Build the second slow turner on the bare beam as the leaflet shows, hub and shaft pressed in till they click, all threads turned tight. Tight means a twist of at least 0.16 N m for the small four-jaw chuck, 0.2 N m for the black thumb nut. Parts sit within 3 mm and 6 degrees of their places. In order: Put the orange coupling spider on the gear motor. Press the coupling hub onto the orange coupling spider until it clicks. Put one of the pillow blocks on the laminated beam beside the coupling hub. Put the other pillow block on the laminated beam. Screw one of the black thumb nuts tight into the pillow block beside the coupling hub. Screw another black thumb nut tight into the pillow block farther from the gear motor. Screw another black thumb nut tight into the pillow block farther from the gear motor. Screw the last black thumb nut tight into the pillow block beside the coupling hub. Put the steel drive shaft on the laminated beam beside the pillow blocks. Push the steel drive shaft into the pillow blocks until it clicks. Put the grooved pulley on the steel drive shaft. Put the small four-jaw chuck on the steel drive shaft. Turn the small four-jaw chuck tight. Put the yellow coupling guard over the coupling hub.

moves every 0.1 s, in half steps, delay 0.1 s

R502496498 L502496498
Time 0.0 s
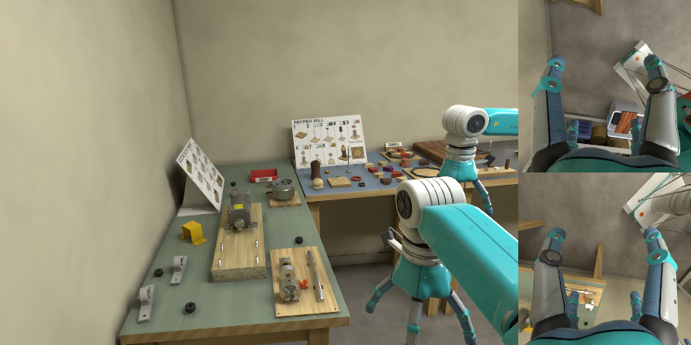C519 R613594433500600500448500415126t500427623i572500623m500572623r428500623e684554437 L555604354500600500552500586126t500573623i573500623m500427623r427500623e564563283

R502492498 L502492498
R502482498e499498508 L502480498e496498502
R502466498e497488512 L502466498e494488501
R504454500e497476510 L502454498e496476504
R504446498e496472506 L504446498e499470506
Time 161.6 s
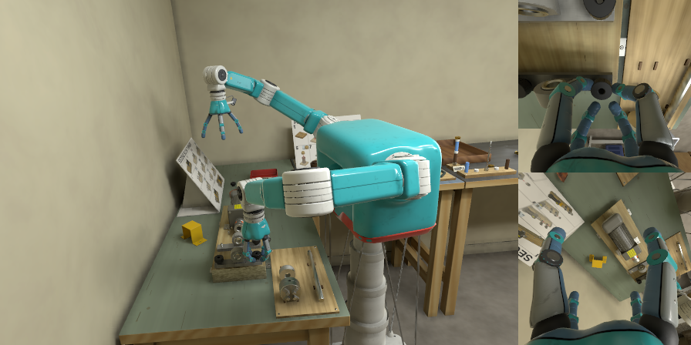C519 R459562557500600500516500401126t500427623i572500623m500572623r428500623e505533608 L487638459499600501569500572025t500520623i531500625m500481622r482500622e518560397

L505500541t500501501i484500496
L481496533t500503501i487500496m500504499
L464498523i491500497m500510498
L466500503i501500500m500514496
L474498478i504500501m500513496
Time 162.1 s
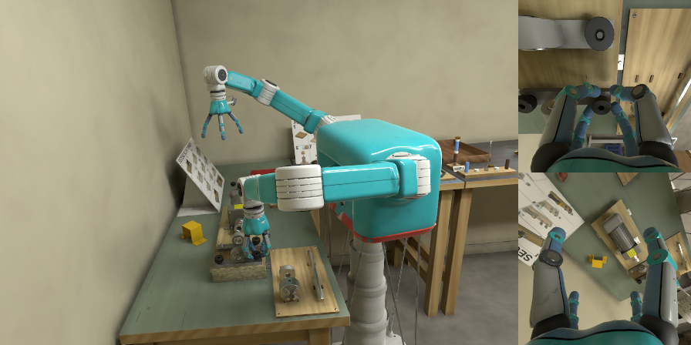C519 R459562557499600500516500401126t500427623i572500623m500572623r428500623e505533608 L487638466500600500569500572035t500519622i517500621m500470625r480500623e515561404

L485498465i505500502m500509497r509500498
L499498464m500502499r511500497
L509498469t500496499m500497501r509500497
Lt500491497
Lt500488496m500496501r499500500
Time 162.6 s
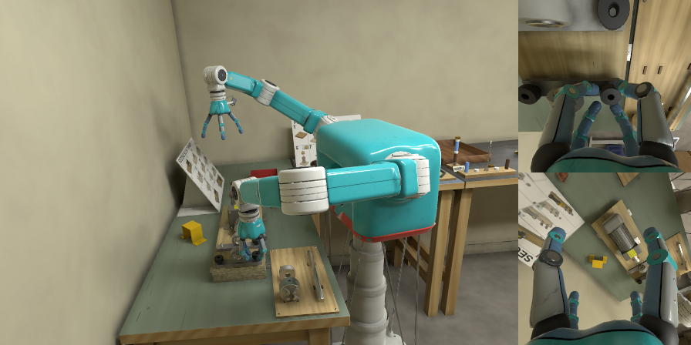C519 R459562557500600500516500401126t500427623i572500623m500572623r428500623e505533608 L484638461501600501569499572031t500528625i520500623m500483621r481500622e517561399

Lt500486496m500498501r497500501
Lt500485495i499500499
L505500490t500484494
L521500490t500483494
L532500501t500483494i497500499
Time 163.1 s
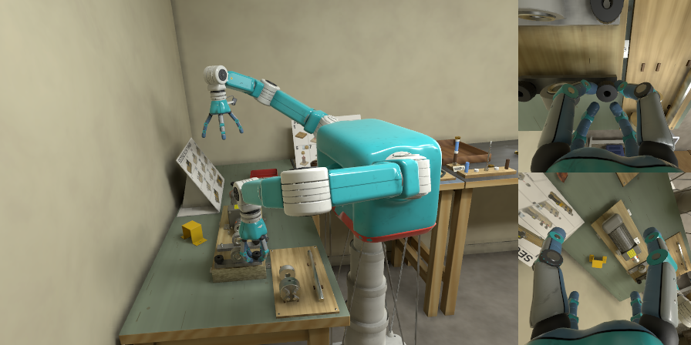C519 R459562557499600500516500401126t500427623i572500623m500572623r428500623e505533608 L485638460501600501570499572034t500527625i522500623m500480622r480500622e517561398

L533500519t500486494i491500498
L523500534i486500497
L503500540t500501500i483500495
L479498532t500508504i485500495
L464498523t500510504m500511497
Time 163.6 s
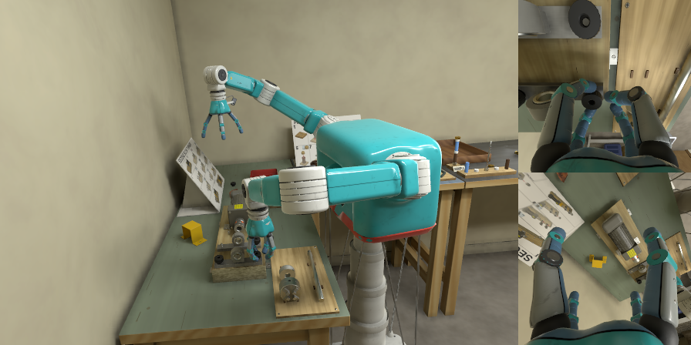C519 R459562557499600500516500401126t500427623i572500623m500572623r428500623e505533608 L490639464500600499569500573025t500509618i522500623m500471625r480500623e516561401

L468498503t500507503i501500500m500514496
L476496480i505500502m500512496
L483498462i506500502m500509497r509500498
L497498462m500503499r511500497e514492475
L519500467i502500501m500498501r510500497
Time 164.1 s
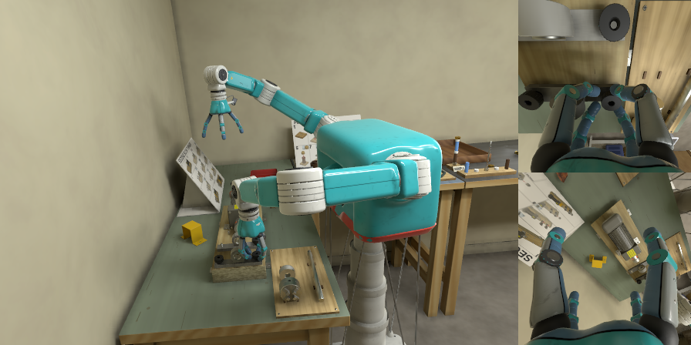C519 R459562557499600500516500401126t500427623i572500623m500572623r428500623e505533608 L483639463500600501569499572026t500523624i519500622m500483621r474500624e516562402

L534500475t500491498m500496502r505500499
L537500493t500490496r499500500
L535502519t500491497r497500501
L525502536t500497498i487500497
L505500541t500501501i484500496m500499500
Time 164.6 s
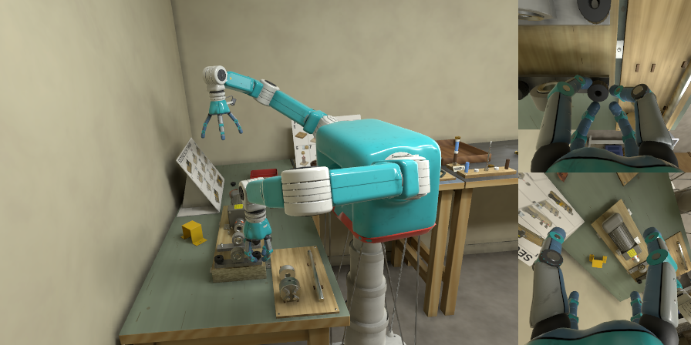C519 R459562557500600500516500401126t500427623i572500623m500572623r428500623e505533608 L489639461500600501569500572023t500517622i532500625m500481623r481500622e518560398

L481498533t500503501i486500496
L464498523i491500497m500510497
L466498503i499500500m500514496
L474496480i504500501m500512496
L485498465m500509497r509500498
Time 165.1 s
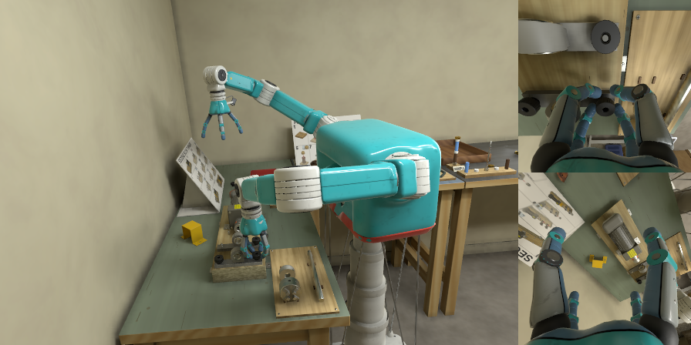C519 R459562557499600500516500401126t500427623i572500623m500572623r428500623e505533608 L485639467501600500569499572029t500519622i515500621m500477623r472500625e514562404

L499498464i504500501m500501500r511500497
L519500467m500497501r509500497
L534500475t500492498
L537500495t500489497m500497501r499500500
L535502519t500491497i493500498
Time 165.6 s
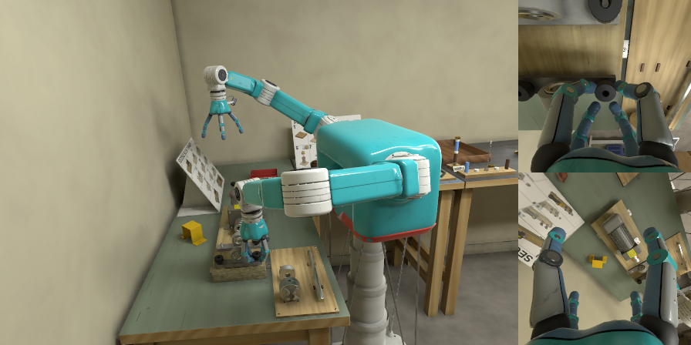C519 R459562557500600500516500401126t500427623i572500623m500572623r428500623e505533608 L486639460500600501569499572031t500526625i524500623m500482622r482500622e518561398

L525502536t500497499i487500497r497500501
L505500541t500502500i484500496e481498537
L481498535t500503501i486500496
L462498523i491500497m500510498
L466500503i499500500m500514497
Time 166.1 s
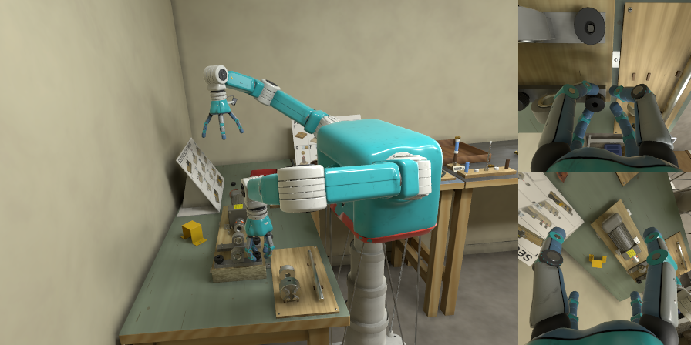C519 R460562556499600500516500401126t500427623i572500623m500572623r428500623e505533608 L488639465500600500569500573036t500518622i518500622m500469625r480500623e515561403

L474498478i504500501m500513496
L485498465m500509497r509500498
L499498464i504500501m500502499r511500497
L519498467m500497501r509500498
L534500475t500492497m500496501r506500498
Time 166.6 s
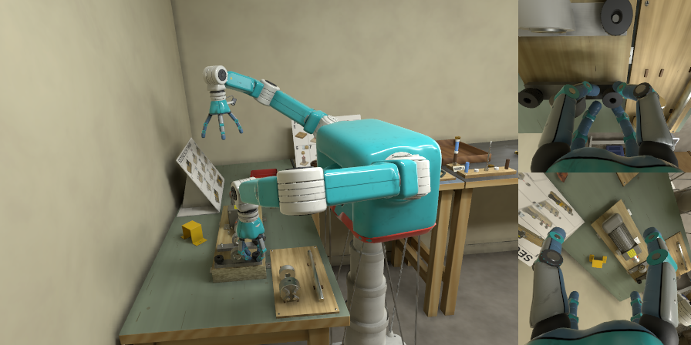C519 R459562557500600500516500401126t500427623i572500623m500572623r428500623e505533608 L483639462500600501569499572029t500527625i519500622m500484621r478500623e516562401

L537500493t500489497r501500500
L535502519t500491497i493500499m500498501r498500501
L525502536t500497499i487500497r497500501
L505498541t500501500i484500496
L481498533t500503501i486500496
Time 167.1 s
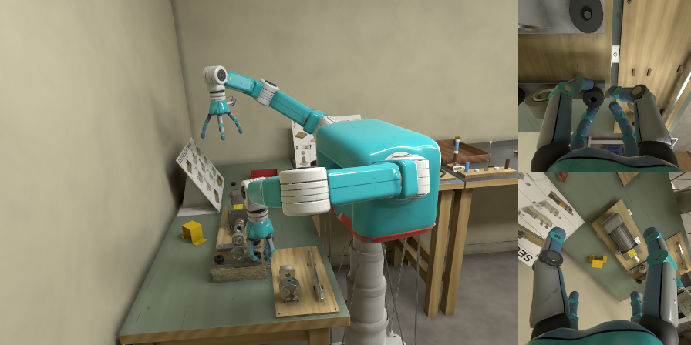C519 R459562557500600500516500401126t500427623i572500623m500572623r428500623e505534608 L490639463500600500569500572027t500516622i528500625m500476624r481500623e517561400

L464498523i491500497m500510497
L466500503i499500500m500514496
L474496480i504500501m500513496
L485498465m500509497r509500498
L499498464i504500501m500502499r511500497
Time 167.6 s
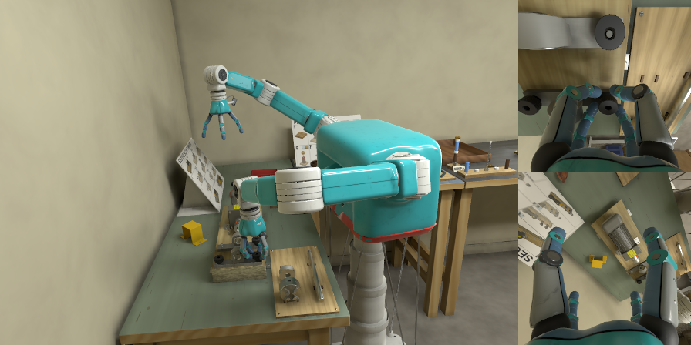C519 R460562557499600500516500401126t500427623i572500623m500572623r428500623e505534608 L484639465501600500569500572025t500519622i517500622m500481622r471500625e515563403

L509500469m500497501r509500497
Lt500492498m500496502
Lt500488497m500496501r499500500
Lt500487496
Lt500485495m500499500
